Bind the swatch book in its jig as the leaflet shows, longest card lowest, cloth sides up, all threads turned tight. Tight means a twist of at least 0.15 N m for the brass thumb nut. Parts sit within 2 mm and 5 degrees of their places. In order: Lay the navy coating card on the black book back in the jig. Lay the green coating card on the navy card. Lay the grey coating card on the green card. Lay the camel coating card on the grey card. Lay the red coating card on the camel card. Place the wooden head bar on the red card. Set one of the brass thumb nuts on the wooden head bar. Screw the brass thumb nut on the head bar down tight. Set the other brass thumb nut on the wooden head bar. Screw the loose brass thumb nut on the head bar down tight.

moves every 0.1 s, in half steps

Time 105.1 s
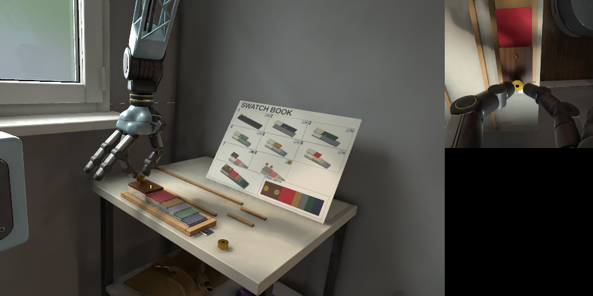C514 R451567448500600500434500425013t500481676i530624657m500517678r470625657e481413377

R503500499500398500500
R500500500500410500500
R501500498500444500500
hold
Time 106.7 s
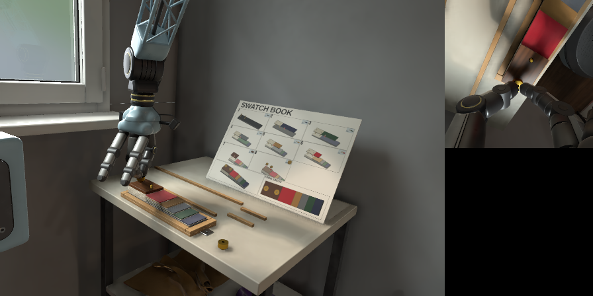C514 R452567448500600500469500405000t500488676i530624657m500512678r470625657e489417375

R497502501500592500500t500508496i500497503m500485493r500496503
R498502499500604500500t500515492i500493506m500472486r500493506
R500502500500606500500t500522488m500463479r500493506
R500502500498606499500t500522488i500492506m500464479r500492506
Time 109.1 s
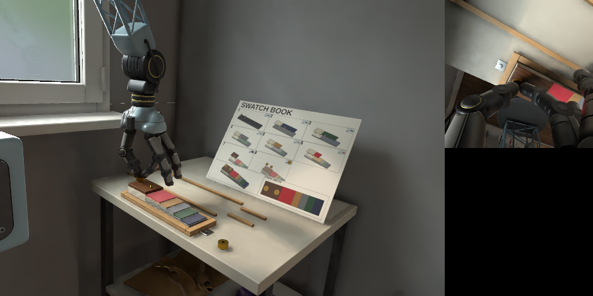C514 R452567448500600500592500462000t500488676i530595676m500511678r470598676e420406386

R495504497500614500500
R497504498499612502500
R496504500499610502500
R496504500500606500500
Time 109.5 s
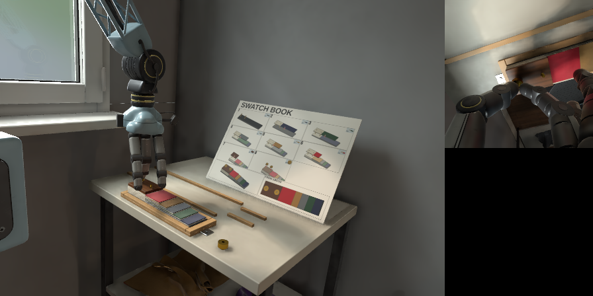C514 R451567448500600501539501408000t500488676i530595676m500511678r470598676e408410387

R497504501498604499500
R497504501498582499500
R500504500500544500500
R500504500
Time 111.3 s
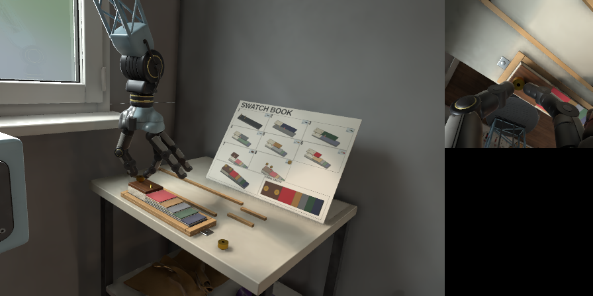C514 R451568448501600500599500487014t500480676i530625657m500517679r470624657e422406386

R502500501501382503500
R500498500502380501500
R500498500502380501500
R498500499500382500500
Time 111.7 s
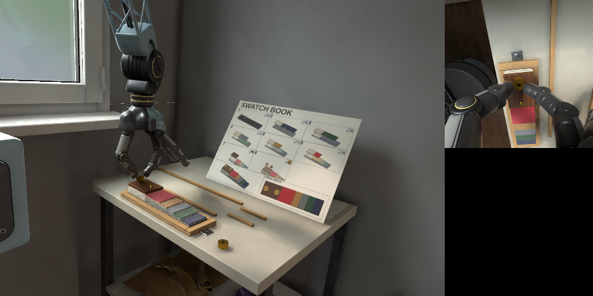C514 R451567449500600500569500572013t500481676i530625657m500517678r470625657e435404384

R500500500499382502500
R500500500499382502500
R500500500500382500500
R500500500502382501500
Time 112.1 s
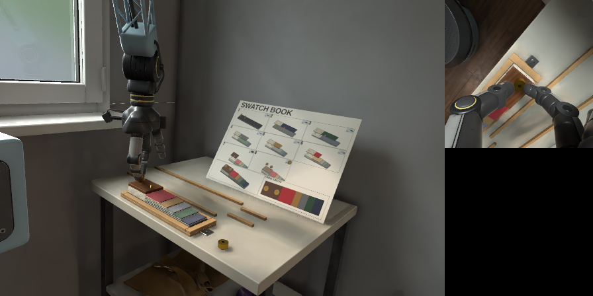C514 R451568449500600500494500600013t500481676i530625657m500517678r470625657e447404382

R500500500502380501500
R501500498499382502500
R499500497500384500500
R500500500500386500500
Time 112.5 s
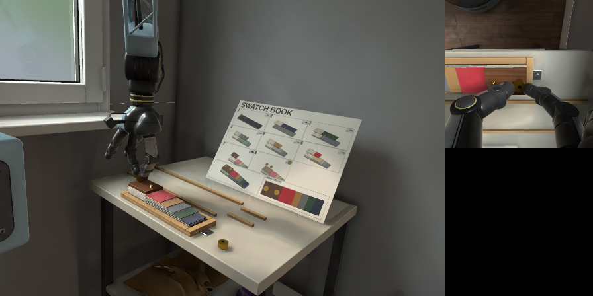C514 R451568448500600500429500570013t500481676i530625657m500517678r470625657e459405380

R501500498500386500500
R501500498499388502500
R501500498499388502500
R500498500502390501500
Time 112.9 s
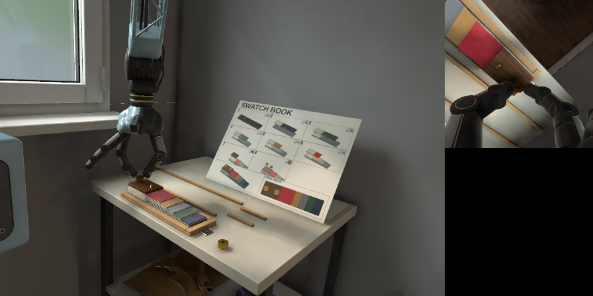C514 R451568448500600500400500498013t500481676i530625657m500517678r470625657e471409378

R500500500502392501500
R501500498500396500500
R503500499500396500500
R503500499500398500500
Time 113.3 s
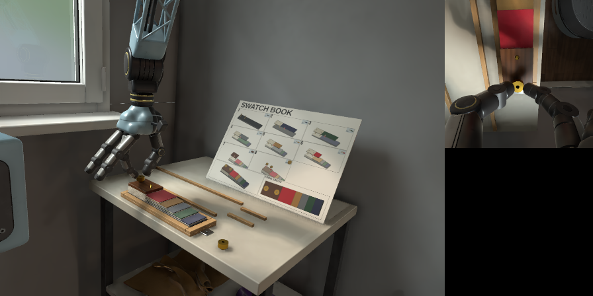C514 R451567448500600500435500424013t500481676i530625657m500517678r470625657e482413376

R500500500502400501500
R500500500502428501500
R500500500500466500500
hold
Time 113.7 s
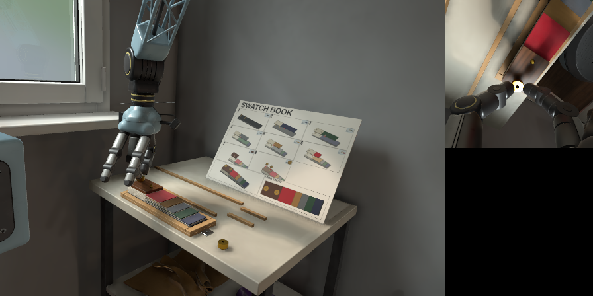C514 R452567448500600500480500402013t500481676i530625657m500517678r470625657e490417375

hold
hold
R500502500t500502500m500497500
R499502502t500505500m500494500
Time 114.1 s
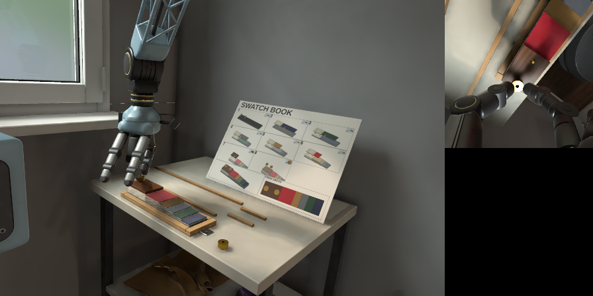C514 R451567448500600500480500402013t500481676i530625657m500517678r470625657e489417375

R499502502499502502500
Rt500505500m500494499
R500500500t500505500m500493499
R500500500500508500500t500505500
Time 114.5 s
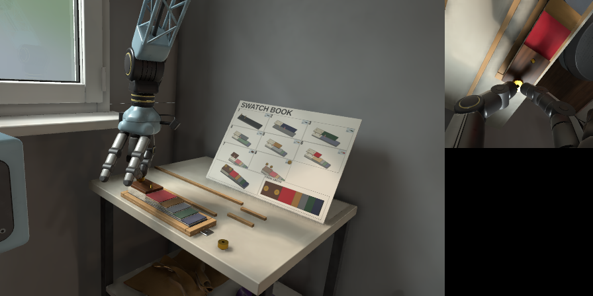C514 R451568448499600500479500402003t500486676i530625657m500512679r470625657e490418375

R499502502500540500500t500505500
R499502502500576500500t500504498i500499501m500492496r500499501
R499504502500598500500t500512494i500494505m500479489r500494505
R499504502500606500500t500519489i500493506m500467481r500493506
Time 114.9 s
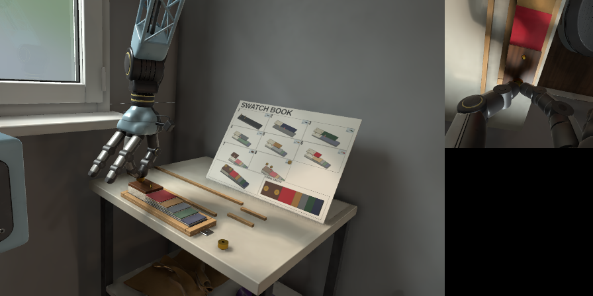C514 R451568448499600500440499420000t500489676i530624658m500510678r470624658e484414376

R499502502500608500500t500522488i500493506m500464478r500493506
R499502502498608499500i500492506r500492506
R501502503498610499500i500492506r500492506
R502502501498612499500i500492506r500492506
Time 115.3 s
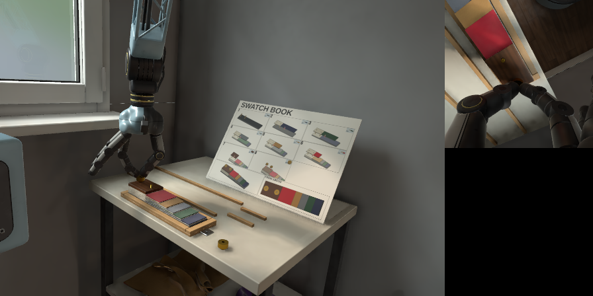C514 R451568449499600500402499482000t500489676i530614665m500510678r470614665e473410378

R502502501499614497500i500492505r500492505
R501502498499614497500i500492505r500492505
R501504498500614500500i500492505r500492505
R501504498500616500500i500492505m500464479r500492504
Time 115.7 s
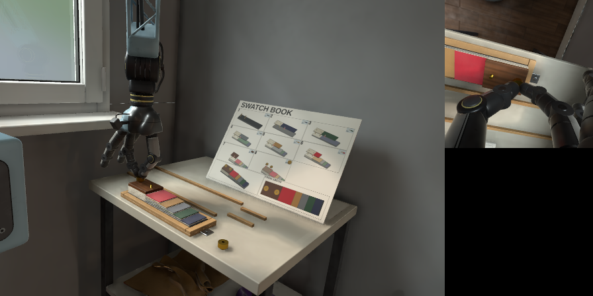C514 R451568449499600500418499558000t500489676i530605671m500510678r470605671e461406380

R501504498498618499500
R501504498498618499500
R502504497498620499500i500499500r500495502
R502504497498620499500
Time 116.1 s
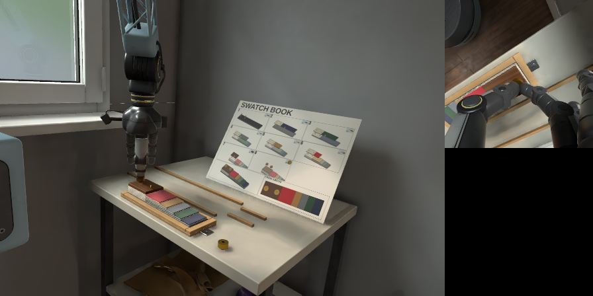C514 R451568449499600501487499599000t500489676i530599675m500510678r470598675e449404382

R499504497498620499500
R499504497497620501500i500497501
R499504497497620501500
R498504496497620501500
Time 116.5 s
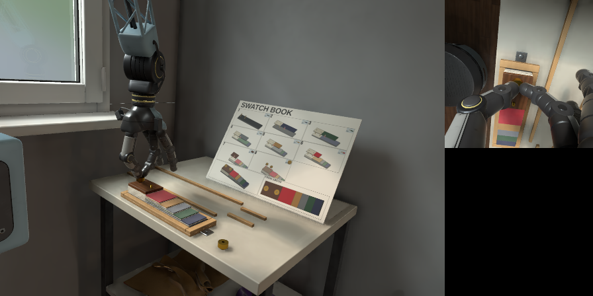C514 R452568449499600501557500582000t500488676i530598675m500510678r470595676e437404384

R498504496498620499500i500497501
R496504495498620499500
R495504497498618499500
R495504497497614501500
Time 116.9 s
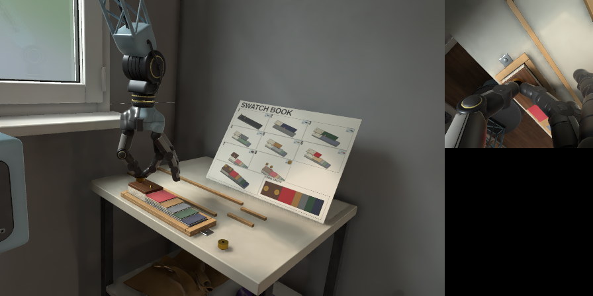C514 R452568449500600501600500502000t500488676i530594676m500510678r470595676e424406385

R494504499499612502500
R497504498499610502500
R496504500500610500500
R496504500498610499500
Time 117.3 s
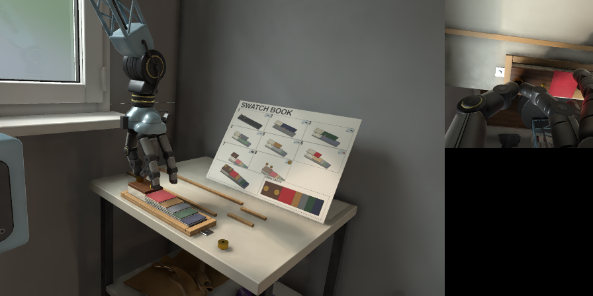C514 R452568449500600500579501439000t500488676i530594676m500510678r470595676e412409387

R496504500500608500500
R496504500499606502500
R495504501500604500500
R496504502500572500500
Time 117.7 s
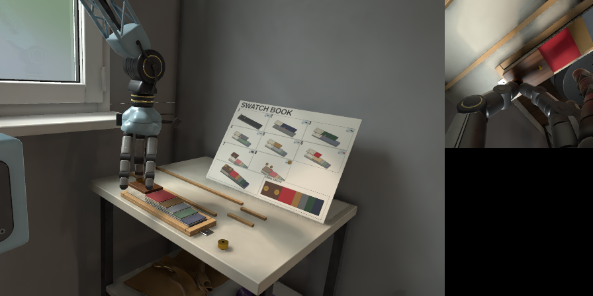C514 R451568448499600500516500401000t500489676i530594676m500510678r470595676e401414388

R496504502500532500500
hold
hold
hold
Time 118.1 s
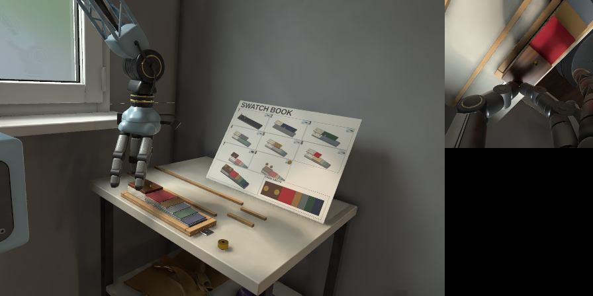C514 R451568448500600500492500400000t500489676i530594676m500510678r470595676e399415388

R497502501502492501500t500517491i500506497m500471484r500505498
R499502502502458501500t500505496i500516491m500488493r500518490
R499502502502420501500t500494500i500526484m500503499r500522487
R499502502500396500500t500492501i500520487m500507500r500524483
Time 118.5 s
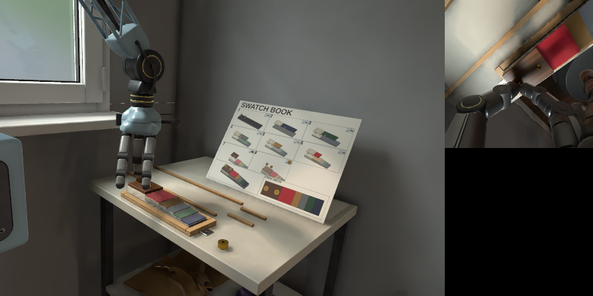C514 R451568448500600500518500402000t500488675i530608669m500511678r470609669e403413388

R499500502500390500500t500491501i500513491m500508500r500515489
R500500500502388501500t500494501i500508493r500509493
R503500499501390503500t500498500m500502500
R503498499501390503500i500504497
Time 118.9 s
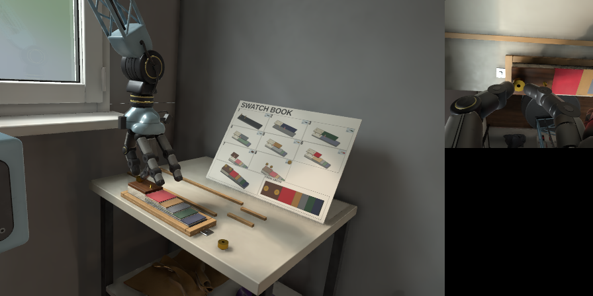C514 R451568449500600500581500442014t500480676i530622658m500518678r470625657e414408387

R500500500500390500500
R499498502502388501500
R500500500502384501500
R502500501500382500500
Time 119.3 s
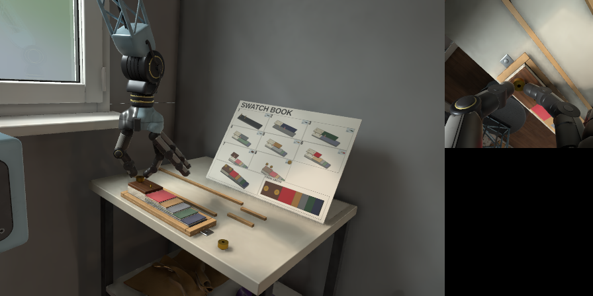C514 R451568449500600500599500517014t500481676i530625657m500517678r470625657e426405385

R500500500500382500500
R498498499499382502500
R501498498501382503500
R502500501501380503500
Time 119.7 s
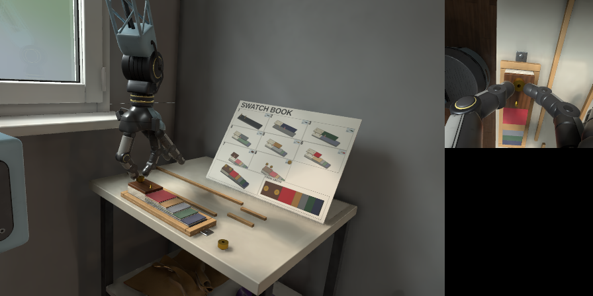C514 R451568449500600500554500584014t500481676i530624657m500517678r470625657e439404384

R500500500502380501500
R500500500500382500500
R500500500500382500500
R500500500500382500500
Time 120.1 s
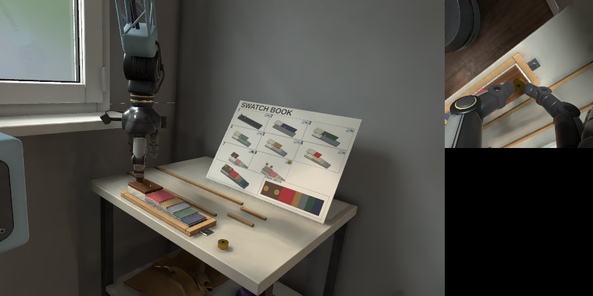C514 R451568449500600500473500596014t500481676i530624657m500517678r470625657e451404382

R500500500501382503500
R499498497501384503500
R501500498502386501500
R500500500500386500500
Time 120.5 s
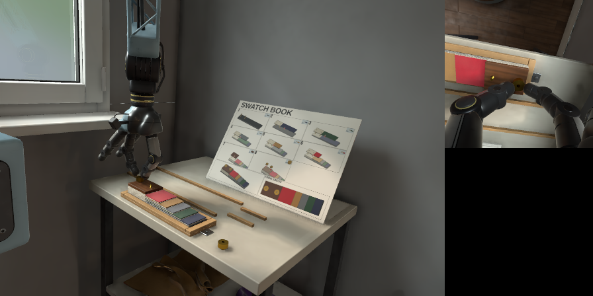C514 R451568449500600500411499546014t500481676i530624657m500517678r470625657e463406380

R500502500500386500500
R500500500502388501500
R501500498502390501500
R501500498502392501500
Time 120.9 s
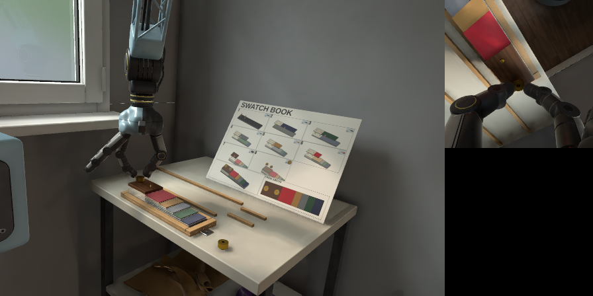C514 R451568449500600500405500470014t500481676i530624657m500517678r470625657e475410378

R501500498500394500500
R501500498500398500500
R500500500500398500500
R500500500502400501500
